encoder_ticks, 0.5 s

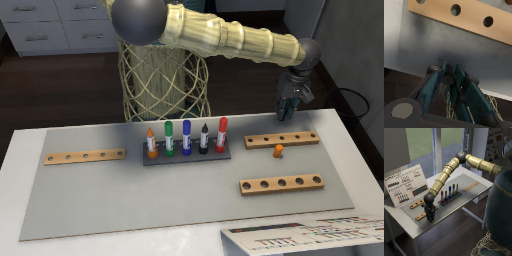R joints 99 -1 69 95 98 68 -75, 596 270 48, 0 0 -100, -20 -98 0, 19. Torso joints 660. Camera 1170 -267 781, -61 22 -76, 32 95 2
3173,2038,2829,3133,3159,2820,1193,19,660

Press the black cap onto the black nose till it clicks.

3221,2097,2858,3184,3194,2849,1175,0,660
